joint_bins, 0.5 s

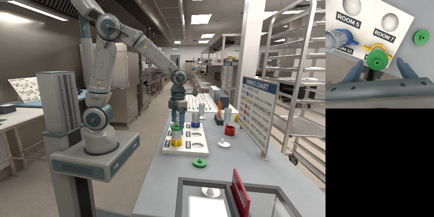R joints -13 7 8 124 -1 49 -12, 410 134 139, 0 0 -100, 56 -83 0, 82. Torso joints 499. Base. Camera 537 -639 422, -25 93 -26, 97 25 0

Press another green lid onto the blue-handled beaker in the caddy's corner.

153 149 113 100 129 135 88 190 128 128 128 128
